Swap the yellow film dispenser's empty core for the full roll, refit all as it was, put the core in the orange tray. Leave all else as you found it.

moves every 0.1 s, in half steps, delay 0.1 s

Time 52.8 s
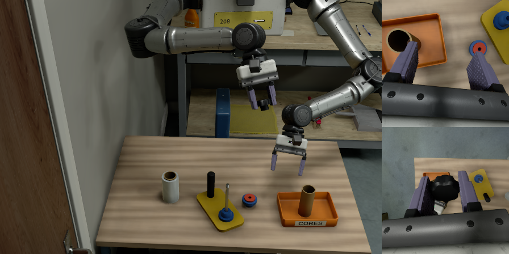C536 R545668508522582448403517484038e464647568 L570748536481579442405500531075e649700605

L394494513500518500500e436510464
L393498512500518500500e433508467
L393500512498520501500e429508472
L393500514498520501500e427508476
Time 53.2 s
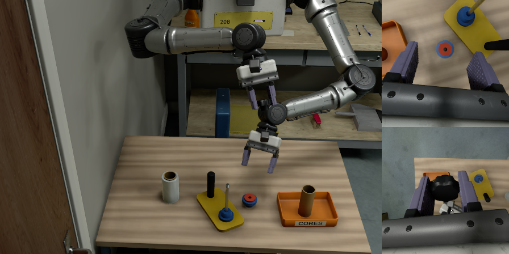C536 R545668508522582448403517484038e464647568 L547747538473579445410500544075e635703598

L394500516500520500500e425506477
L393502514501520502500e422504479
L394504513500520503500e420502483
L394506513498518501500e416500485
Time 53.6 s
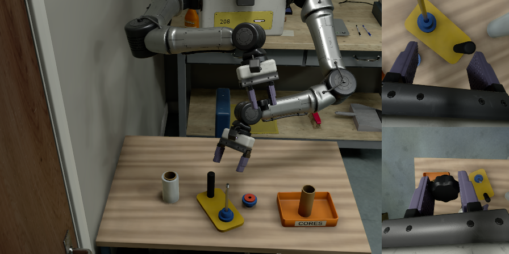C536 R545668508522582448403517484038e464647568 L521748542463578450419500559075e614704593

L395508515500518500500
L395512515500520500500
L397512514498520501500
L407514514498518501500
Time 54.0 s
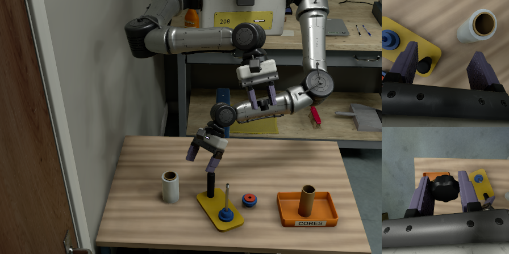C536 R545668508522582448403517484038e464647568 L501750545458578455427500568075e600704591

L420514512500514500500
L444510507500510500500
L466506504
L487504502500502500500
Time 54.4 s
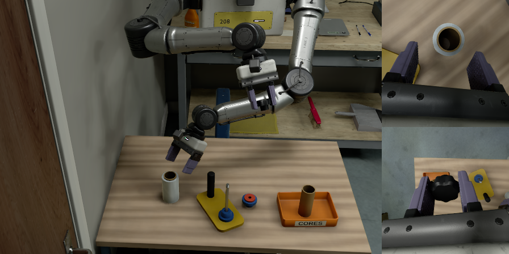C536 R545668508522582448403517484038e464647568 L485752547453578458434500575075e583703592

hold
hold
hold
L498506497
L491516491
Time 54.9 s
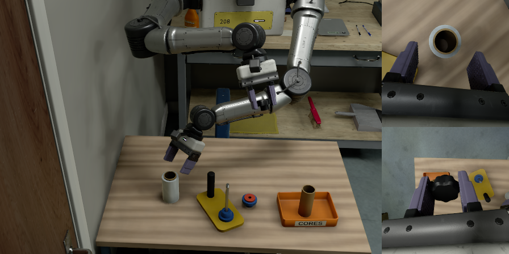C536 R545668508522582448403517484038e464647568 L484753547453578459434500575075e582703593

L482528485
L479534481500500500497
L476536480498500501496
L477536482
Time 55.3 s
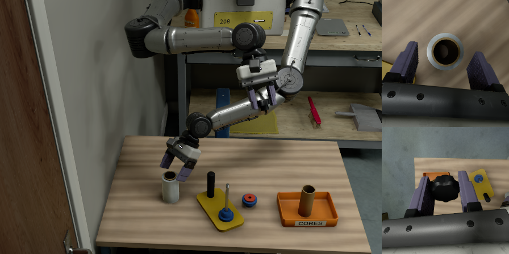C536 R545668508522582448403517484038e464647568 L481759544453578459434500575075e576703594

L482530485500500500500
L489520491500500500497
L495510493500500500500
L499502498500500500497
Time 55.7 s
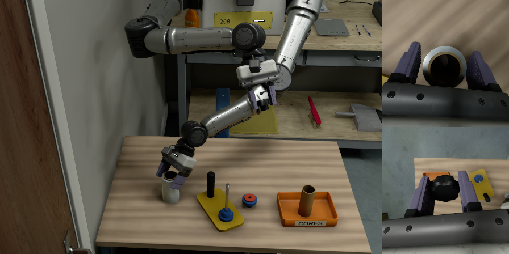C536 R545668508522582448403517484038e464647568 L477765541453578458434500575068e567702598

hold
hold
L502500499500500500497
hold
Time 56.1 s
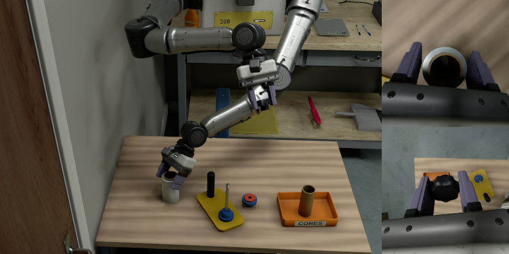C536 R545668508522582448403517484038e464647568 L477764541453578459434500575062e566702598

L500500500500500500497
hold
L500500500500500500497
hold
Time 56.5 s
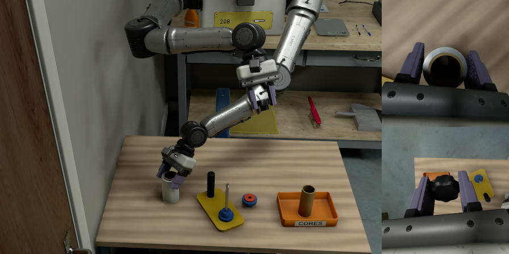C536 R545668508522582448403517484038e464647568 L477764541453578459434500575056e566702598

L500500500500500500497
hold
L500498500500500500497
L500490500
L500478500
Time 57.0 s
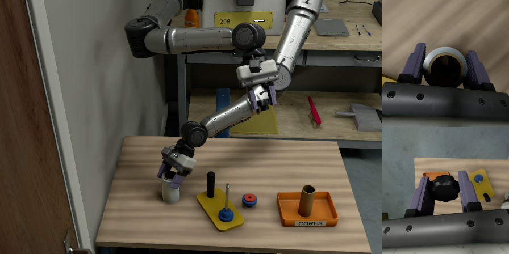C536 R545668508522582448403517484038e464647568 L477764541453578459434500575055e567702598

L502456499
L507434495
L516418488500498500500
L530414484500494500500e548468461
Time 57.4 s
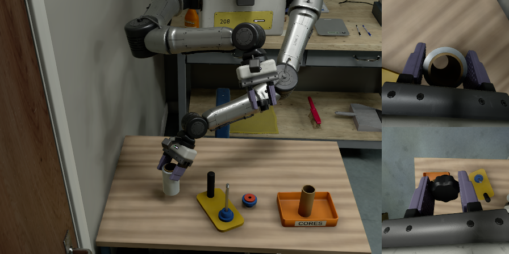C536 R545668508522582448403517484038e464647568 L478753540453578458434500575055e571700594

L544418476500492500500e557468463
L557426470500492500500
L567434463500490500500
L570440461500490500500
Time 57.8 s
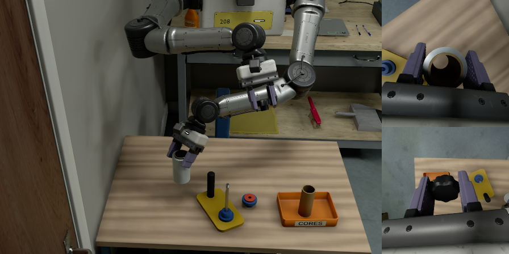C536 R545668508523582448403517484038e464647568 L489736535455578456430500571055e583694586

L574450460500490500500
L581458458500488500500
L584468456500488500500
L584476456500488500500
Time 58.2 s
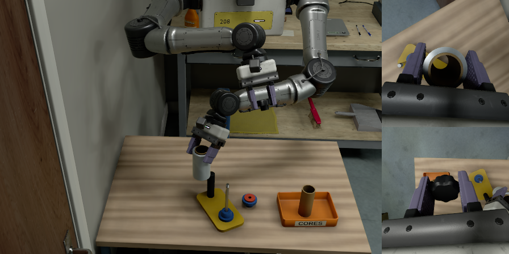C536 R545668508523582448403517484038e464647568 L505726526459578452424500565055e597689582

L577484460500488500500
L565490467500490500500
L544496476500492500500
L527498483
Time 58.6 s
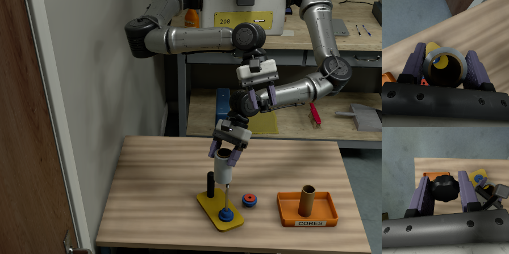C536 R546668508523582448403517484038e464647568 L521723518463578449419500559055e608687581

L511498492500498500500
L503498498
hold
hold
L500510500
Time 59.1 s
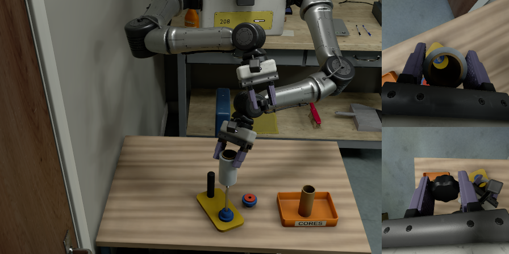C536 R545668508522582448403517484038e464647568 L523723516464578448418500558055e610687582

L500522500
L500542500
L500558500
L501572502
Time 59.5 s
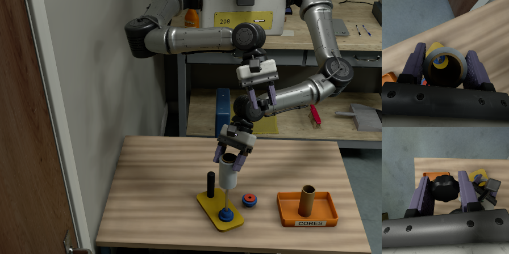C536 R545668508522582448403517484038e464647568 L523729516464578448418500558055e609691583

L501576502
L501578502
L500576500
L500564500
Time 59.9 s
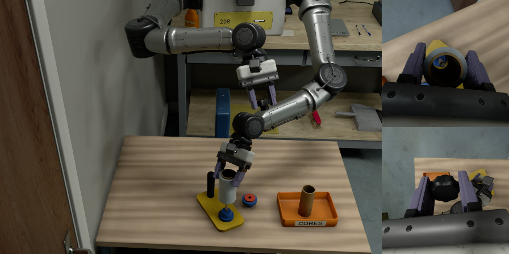C536 R545668508522582448403517484038e464647568 L523744516464578448418500558055e607696586

L500548500e486512508
L502536499
L502528499
L500522500
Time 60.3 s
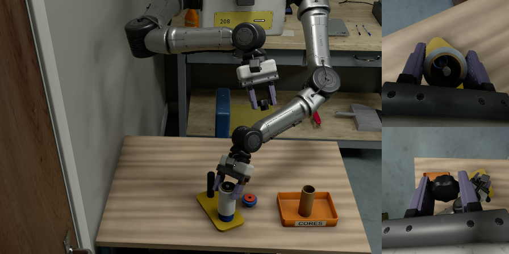C536 R546668508522582448403517484038e464647568 L524755516464578448418500558055e603700588

L500516500
L500508500
hold
hold
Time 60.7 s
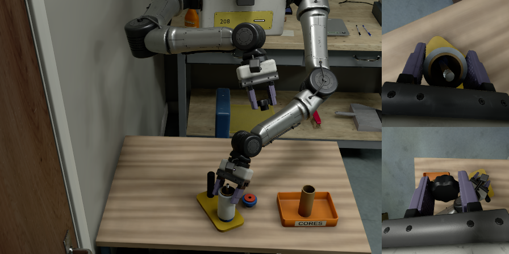C536 R545668508522582448403517484038e464647568 L523759516464578448418500558055e602701589

L501502502500500500514
hold
hold
L500502500
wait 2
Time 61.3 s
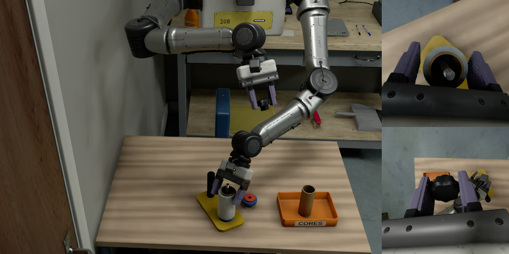C536 R545668508522582448403517484038e464647568 L523759516464578448418500558069e602701589

L502496503
L506488508
L514474517
L520456528
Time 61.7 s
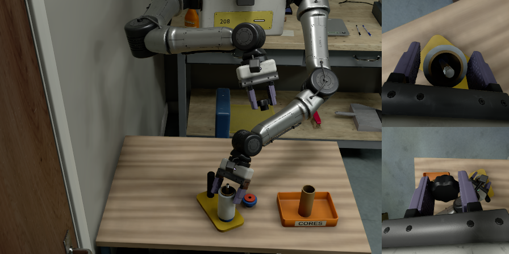C536 R545668508522582448403517484038e464647568 L524757518464578448418500558069e606701589

L527452535500498500500
L529460538502496499500
L533484540503490498500
L538514540504482499500
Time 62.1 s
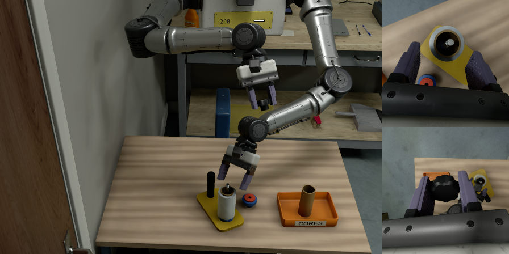C536 R546668508523582448403517484038e464647568 L529749524465578448417500556069e615700590

L544542542504476499500
L549560546506472498500e526538538
L550566543505470497500e522538538
L544560538505472497500
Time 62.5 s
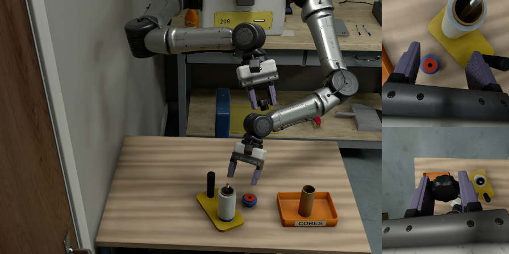C536 R545668508522582448403517484038e464647568 L539756533475580446409499542069e622707597

L533546530503478498500
L521528519502486499500
L511514509e503502505
hold
